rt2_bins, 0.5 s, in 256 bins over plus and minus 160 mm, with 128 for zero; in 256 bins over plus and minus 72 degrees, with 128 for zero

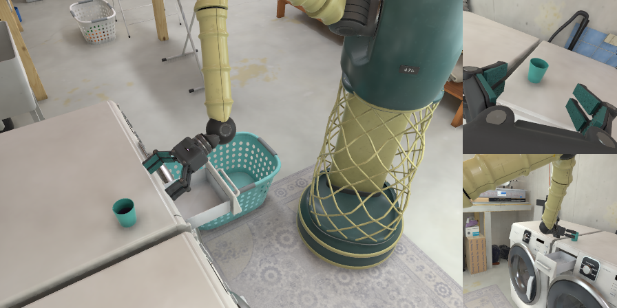R 797 -658 81, 76 -57 -31, -60 -80 1, 112. Camera 1396 -271 825, -70 -20 -69, -26 96 -2

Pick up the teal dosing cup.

0 163 107 109 128 128 128 14
